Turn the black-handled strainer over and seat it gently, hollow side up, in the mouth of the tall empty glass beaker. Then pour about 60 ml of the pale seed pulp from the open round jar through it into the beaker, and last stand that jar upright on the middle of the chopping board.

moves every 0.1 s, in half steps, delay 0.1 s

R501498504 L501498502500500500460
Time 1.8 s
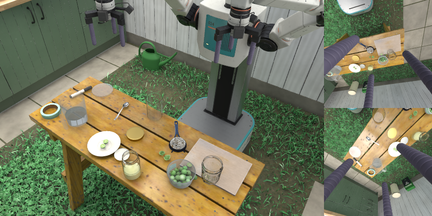C542 R451639503500600500580500440116e499599587 L566639469500600500580500440116e657603496

L493510504500496500460
L480530508500492500460
L466554512500486500463
L455574516500480500500e472516477
R501500502 L447584518500478500500e465518475
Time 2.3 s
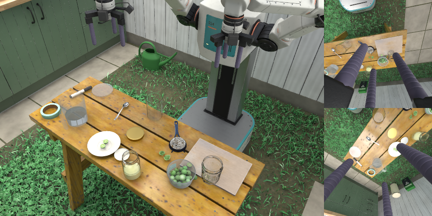C542 R452638503500600500580500440116e499599587 L561648470500600500584500446070e655604495

L444588517500478500500e460516477
L444588517499476502500e456516480
L445588519499476502500e452516481
L447588518499476502500e449516482
L444588517501476502500e442518482
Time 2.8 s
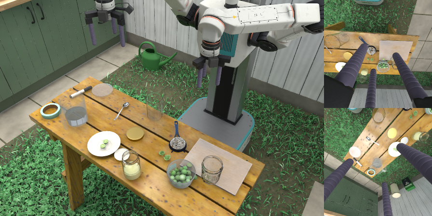C542 R452639503500600500580500440116e499599586 L545673474501600500594499466070e644607489

L444590517501478502500e438520483
L446590516499478502500e437522486
L448590516499478502500e438524487
L450590515501480502500e436528488
L452592514501482502500e436532488
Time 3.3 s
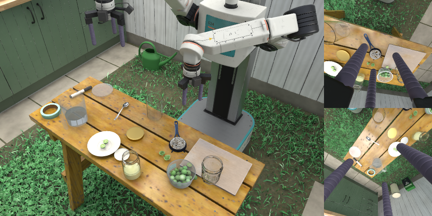C542 R451639503500600500580500440116e499599586 L530698478501600500599499487070e628612486

L456594513499484502500e438538487
L462590512499488502500e445540490
L469580509499490502500e452538492
L477564507e460532493
L485546505499496502500e471526494
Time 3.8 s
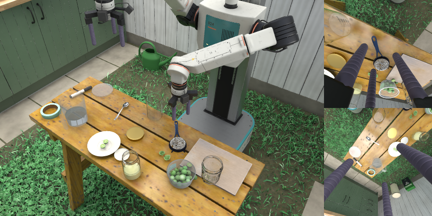C542 R451639503500600500580500440116e499599587 L520723481501600500600499499070e612621484

L493526504
L499508502
hold
hold
hold
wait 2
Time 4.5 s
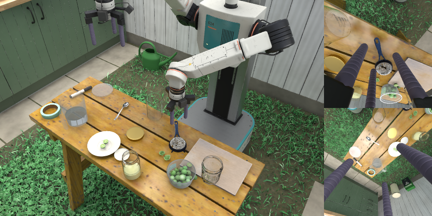C542 R451639503500600500580500440116e499599587 L518728482500600500600500500070e608624483

hold
L501522502
L501546502
L499560502e480536489
L498560501e479540487
L500554500500500500500e483536491
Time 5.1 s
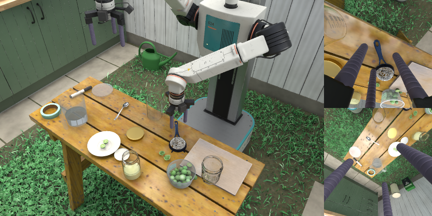C542 R451639503500600500580500440116e499599587 L518736482500600500600500500070e606628482

L502540501
L502520501
hold
L501498502
hold
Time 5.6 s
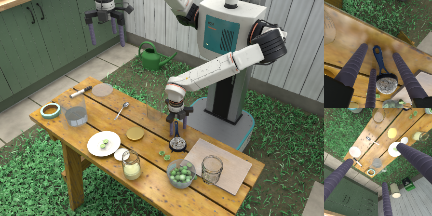C542 R451639503500600500580500440116e499599587 L517746482500600500600500500070e603632481

L502498501500500500460
L502498499500500500460
L500498500500500500460
L501498502500500500460
L501498502500500500460
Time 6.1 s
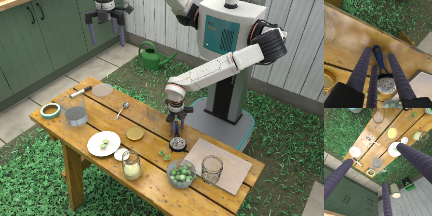C542 R451639503500600500580500440116e499599587 L517746482500600500600500500034e603633481

L502498501500500500471
hold
hold
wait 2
R512502490493498496488 L499474502502500506500
R524506474486496489500 L498446501503502511500e535486492
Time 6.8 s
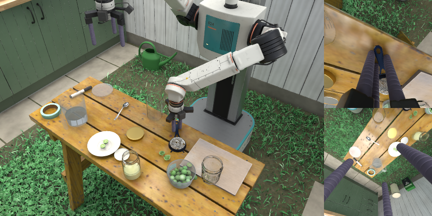C542 R451639503500600500580500440116e499599587 L518746482500600500600500500026e603633481

R535510462480492483500 L499420498507504517500e558486485
R542514452475490478500 L499408496511506524500e576490481
R544514445472490477500 L497412490513506529500e585500478
R544514445472490477500 L498424488514506531500e586520474
R545514442472490477500 L500434485514508533500e584532475
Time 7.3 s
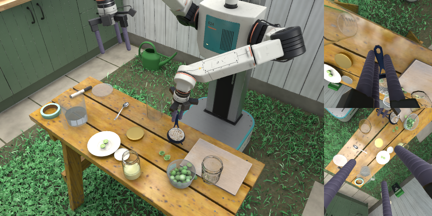C542 R460642491516597482582476448104e493601589 L517726481482598508598519497026e621628477

R545512442470490476500 L501444483515508535500
R544510445470490476500 L499444484515506535500
R545510447470492476500 L500444485514508533500
R545510447470492476500 L500444485514508533500
R543510447470490476500 L499444484516508533500e553556488
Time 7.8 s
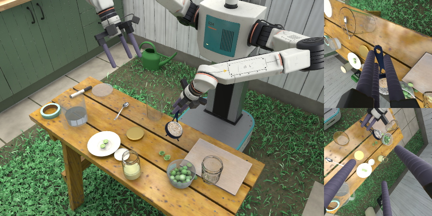C542 R472646475539583461578447465104e484607591 L516709476453586522587549495026e643637472

R545510447470490476500e456558486 L501442483514508533500e547556488
R542510446470490476500e453570483 L503442482515506535500
R543510447472490475500e456578478 L502442485515506535500
R543508449472490475500e462584472 L502440485515508535500
R541508450470490476500e468592470 L504440484514508533500
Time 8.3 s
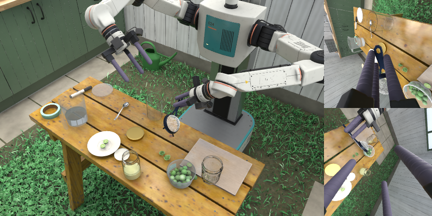C542 R484649460560560447566425489104e474621588 L517694471431563536567574498026e657650471

R539508451470490476500e478594463 L504440484514508533500
R535506456474492476500e490586461 L504440484515508535500
R531506464477494480500e497576461 L504440484515506535500
R525504472481496485500e503562468 L506440484514506533500
R518502482486496489500e508544472 L506438484514508533500
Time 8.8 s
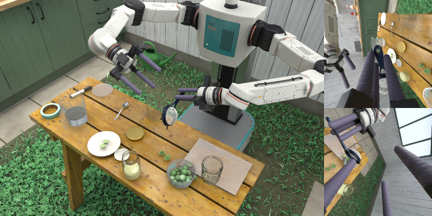C542 R494651447574533442549414514104e469642580 L518678466419533548540591506026e662661470

R508500493492498494500e507526481 L504438486517508535500
L504438486515508535500
L506440486515508535500
L506440486514508533500
L506446486513508529500
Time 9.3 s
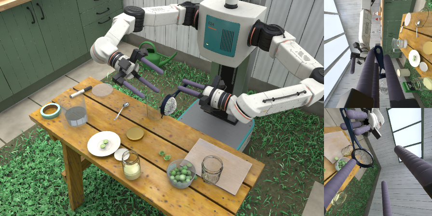C542 R497652444577525441544412520104e469648577 L520661460417499556510598517026e660670470

L505454490512506526500
L504464493509504522500
L503472497507504515500
L500484500504502507500
hold
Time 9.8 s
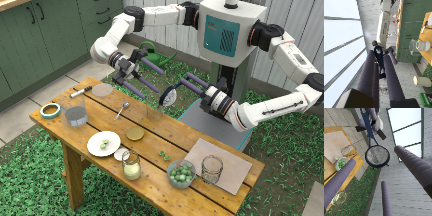C542 R497652444577525441544412520104e469648577 L521650456423476559490596526026e655675469

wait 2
R501498504
hold
R504496507 L498498507
L498498509
hold
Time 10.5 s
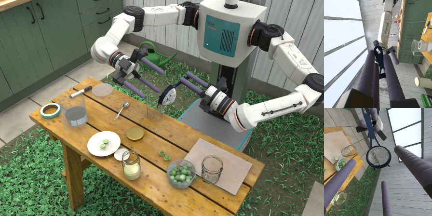C542 R497652444577525441544412520104e469648578 L521650457423475559489596527026e655676469

hold
hold
R513500494e511512480
R526504484501498502500e520520471
R537510476
R539510476
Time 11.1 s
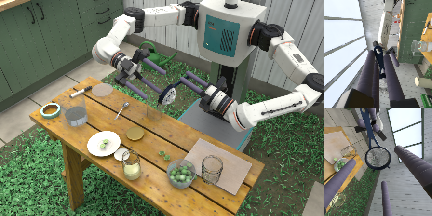C542 R500652442577526442544413520104e470650575 L521649457423475559489596527026e655675469

R533508479
R523504487
R511502497
R502498501
R499496504
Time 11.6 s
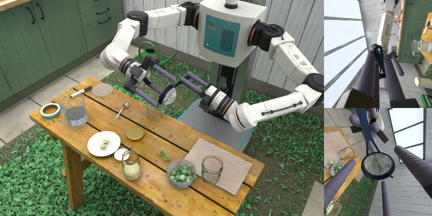C542 R507655436577526442545413520104e474651571 L521650457423475559489596527026e655675469

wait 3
R499498504
hold
hold
R499498504500500500468
hold
hold
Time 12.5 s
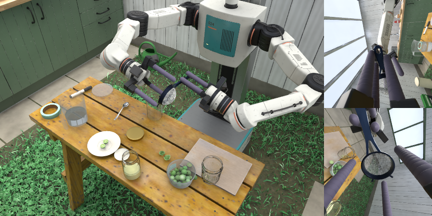C542 R507655436577526442544413520104e474651571 L521649457423475559489596527026e655675469

hold
hold
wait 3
L499498502500500500536
hold
hold
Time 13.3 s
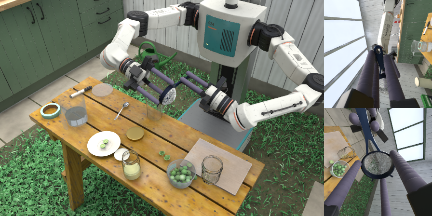C542 R507655436577526442545413520079e474651571 L521649457423475559489596527026e655675469

hold
hold
hold
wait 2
R489500520501498504500 L518504490498500501540
R477504536502496508500 L534510475496500501540e507508502
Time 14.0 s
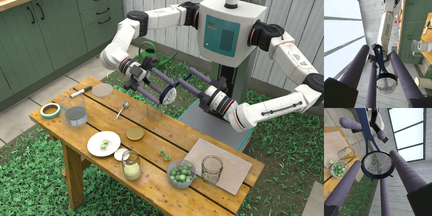C542 R507655436577526442544413520079e474651571 L521650457423475559489596527062e655675469

R479516548505494517500 L530518474487502500540e491508498
R493530554510490526500 L513526481474506497533
R495536558511488530500 L495526491466508498500
R493542561514488531500 L485524498464506498500
R493542561514488531500 L478524503464506498500
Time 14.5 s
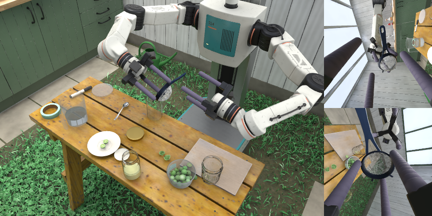C542 R503661448574543449558421518079e469645579 L526655450425486565490599510104e653675468

R494540562512488532500 L480524502462506499500
R493540561512488534500 L481522499462506499500
R493540561514488533500 L481522499463506496500
R491538561514488531500 L481524499463506496500
R489540562514488531500 L480524498462506499500
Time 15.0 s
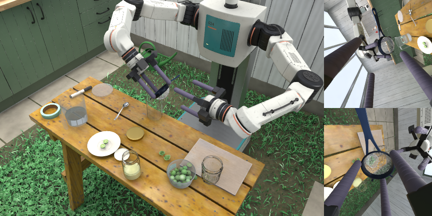C542 R501673464562569463578440518079e467636587 L521663450429510570491597477104e642669467

R491540561514488533500 L480524498464506498500
R491538561514488533500 L480524498463506496500
R491536559514488531500 L480522498461506497500
R489536560514488531500 L480524498461506497500
R489538560512488532500 L480524496464506498500e465490502
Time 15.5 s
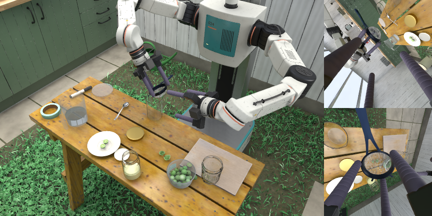C542 R498684480541588478590463521079e467626593 L515670448434536566490583445104e633663467

R489538560512488532500 L482524495464506498500
R489540562514490531500 L482522495464506498500
R490540564514490531500 L481520493462506499500
R490544564513490529500 L481524493461506497500
R490542557509492524500 L479522494461506497500
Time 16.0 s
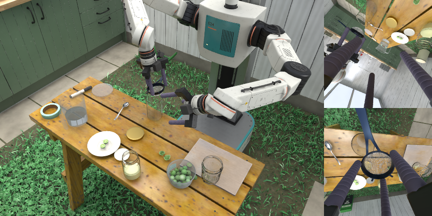C542 R495696496515599491595488528079e470618599 L510677446439558554486560421104e628659468

R493534546508494519500 L479522494462506499500
R496526535506496513500 L481520491464504498500
R499512519 L483520491464504498500e485498500
L483522491462506499500
L481522493462506499500
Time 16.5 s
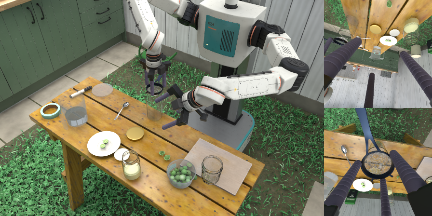C542 R493704507500600498594501533079e471615601 L504683443443574534482529406104e625656468

R501500502 L481520493464506498500
L481518491464506498500
L480518489462506499500
L481516491462506499500
L483518491464506498500e490504501
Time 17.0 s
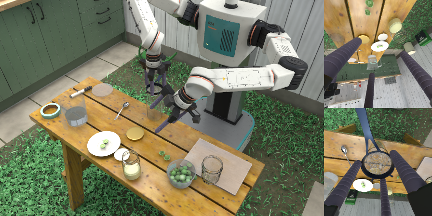C542 R493704507500600498594501533079e471615601 L499690440445583510475496403104e624654469

L481516491464506498500e490510501
L480518489462506499500e490506501
L480516489462506499500
L481516491462506499500
L481514491465506500500
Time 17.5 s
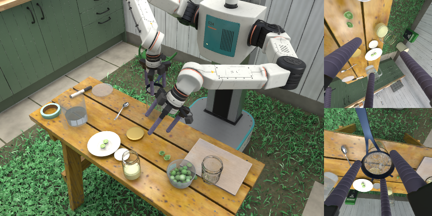C542 R493704507500600498594501533079e471615601 L493695436447583484469463412104e622654469

L481516491464506498500
L478520490462506499500
L476522490462506499500e480516502
L474528491464506498500
L474532491465506500500
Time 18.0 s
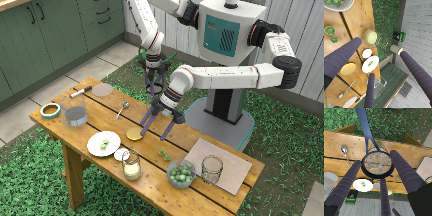C542 R493704507500600498594501533079e471615601 L487701433446574460463436432104e619655469

L474530491466506500500
L477528492471506500500
L482522495477504501500
L488516495485502500500
L495506497492502500500
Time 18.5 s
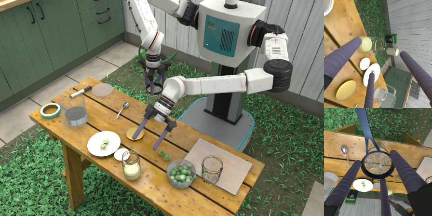C542 R493704507500600498594501533079e471615601 L480709431444561444459421455104e614659470

hold
hold
hold
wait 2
R502498499 L502496501
L504496499
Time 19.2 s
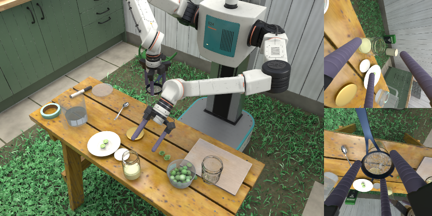C542 R493704507500600498594501533079e471615601 L479710430443559442459419458104e613660470

hold
hold
hold
R499514498 L486512489500500500512e478518504
R497530497498498501500 L474526475e465526508
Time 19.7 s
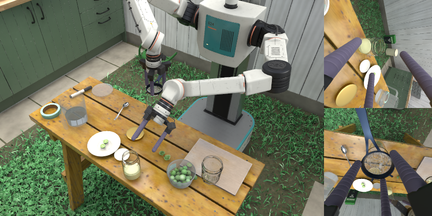C542 R493704507500600498594501533079e471615601 L479710429443559442459419458104e613660470

R495538497 L464540463e454528514
R498534499496500501500e494516493 L458540458e443532519
R500528500e495512491 L459542460e440536522
R502520501496500501500 L464536463e440532524
R502516501 L472532469e451530523
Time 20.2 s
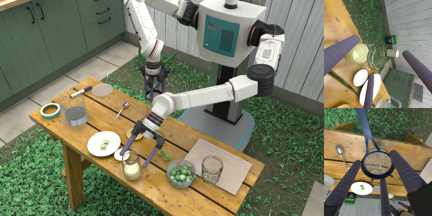C542 R492714506499600496594502533079e470618599 L468721419444559442459419457116e601667474

R502510501 L479522477
L490512488
R501500502
hold
hold
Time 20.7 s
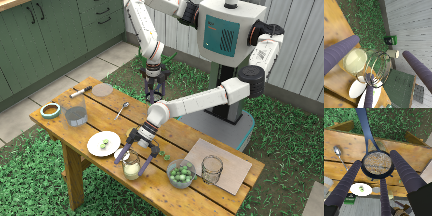C542 R492716506499600495594503533079e469619599 L464726414443559442459419458116e594671478

R501500502500500500526 L501498502500500500460
L501498502500500500460
L501498502500500500460
L502496501500498500460
L503496503500500500460
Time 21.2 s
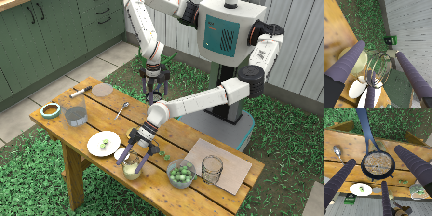C542 R492716506499600495594502533105e469619599 L464726414444559442459419458086e593671478

L503496503498500501460
L502496501498500501460
L502496501500500500500
hold
hold
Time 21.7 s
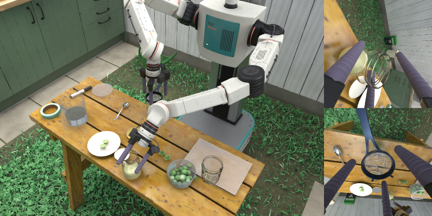C542 R492716506499600495594503533105e469619599 L464726414444559442459419458086e594671478

hold
hold
hold
hold
hold
